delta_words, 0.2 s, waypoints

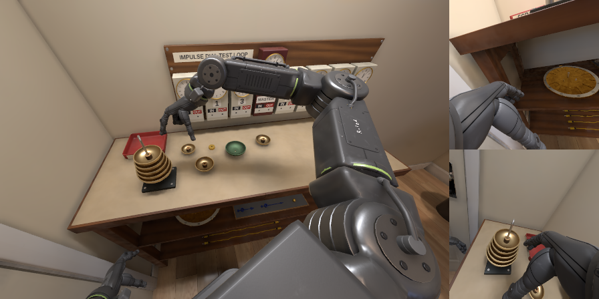R -140 280 351, -10 95 -30, -96 -1 29, 81, tips 12 -10 103, 20 89 104, 5 89 106, -9 34 55, -18 33 50. L -273 606 77, 35 90 24, 60 -1 -80, 81, tips 13 10 103, 18 -89 104, 3 -89 105, -11 -90 102, -24 -88 86. Base. Head -33 44. Camera 1311, 0 70 72, 100 0 0

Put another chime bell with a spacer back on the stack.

R right 31 down 63 away 12 tipaway 0 close 1t501501500i500499500m500500500r500500500l500500500 L right 0 B500500500
